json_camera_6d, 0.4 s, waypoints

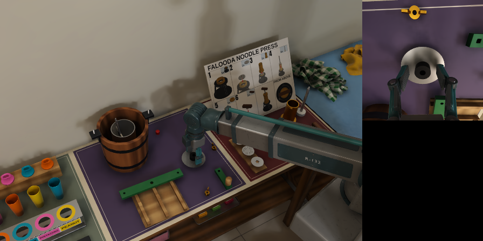R 50 136 1518, -1 68 73, 48 65 -59, 56. Base. Camera 1234, 1 -68 -73
{"arm": {"position": [0.050, 0.136, 1.518], "rotation": [0.875, -0.349, 0.336, 0.484, 0.647, -0.589], "gripper": 0.056}, "base": [0.000, 0.000, 0.000]}

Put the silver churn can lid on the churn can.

{"arm": {"position": [0.050, 0.137, 1.519], "rotation": [0.875, -0.349, 0.336, 0.484, 0.647, -0.589], "gripper": 0.016}, "base": [0.000, 0.000, 0.000]}
